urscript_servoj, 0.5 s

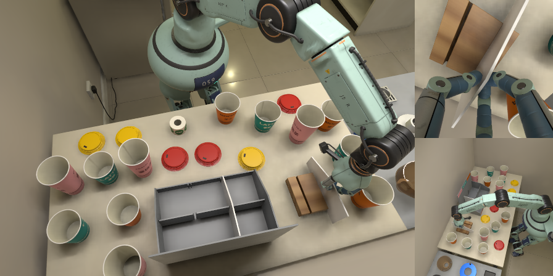R joints -1 55 53 -1 65 -65, 652 13 101, 0 -1 -100, 40 92 -1, 0, tips 0 -11 146, 6 4 146, -6 4 146. Torso joints 280. Base. Camera 637 -426 823, -39 28 -88, 58 82 0
servoj([-0.0224, 0.9524, 0.9327, -0.0099, 1.1259, -1.1374])
rq_move(255)
set_thumb([0.000, -0.011, 0.146])
set_index([0.006, 0.004, 0.146])
set_middle([-0.006, 0.004, 0.146])
set_torso([0.280])
set_base([0.000, 0.000, 0.0000])

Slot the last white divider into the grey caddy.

servoj([0.0021, 0.8673, 0.9657, -0.0058, 1.1776, -1.1637])
rq_move(204)
set_thumb([0.000, 0.014, 0.131])
set_index([-0.023, -0.014, 0.120])
set_middle([0.022, -0.013, 0.121])
